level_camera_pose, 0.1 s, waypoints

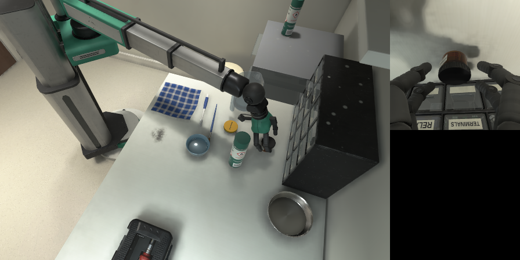R 291 802 487, 39 90 -18, 43 0 91, 71, tips 18 -44 147, 18 43 147, -18 43 147, -18 -43 147. Camera 851, 0 83 56, 100 0 0
R573701372539590482543500591071t500500500i500500500m500500500r500500500

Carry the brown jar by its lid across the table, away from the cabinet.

R577701370539590481543500591057t500503500i500496500m500496500r500504500
